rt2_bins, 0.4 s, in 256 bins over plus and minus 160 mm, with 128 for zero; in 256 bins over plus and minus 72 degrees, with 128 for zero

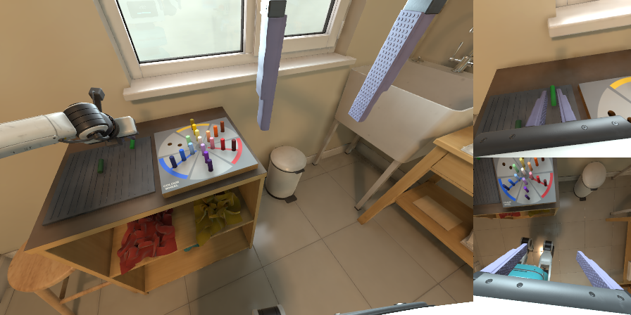R 342 -147 324, 0 0 -100, 0 -100 0, 128. L 696 304 59, 69 17 -70, 23 -97 0, 24. Base. Camera 150 -12 451, 70 -10 -71, -15 -99 0

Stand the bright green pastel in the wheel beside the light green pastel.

0 128 128 128 128 128 128 0 127 128 113 128 129 125 206 128 128 128
